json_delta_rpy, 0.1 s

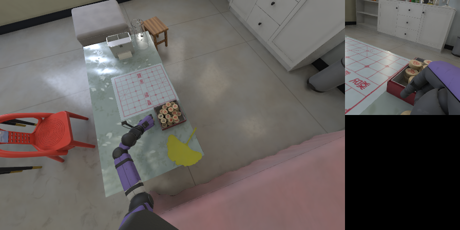R 408 315 53, 38 39 -84, 87 -46 18, 28, tips 15 15 122, 15 80 123, 6 36 87, -8 31 78, -18 33 70. Base. Camera 249 26 815, 32 17 -93, 47 -88 0

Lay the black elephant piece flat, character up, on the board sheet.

{"arm": {"position": {"x": -2.5, "y": -6.7, "z": 0.1}, "rotation": {"roll": 2.4, "pitch": -0.2, "yaw": -3.3}}}
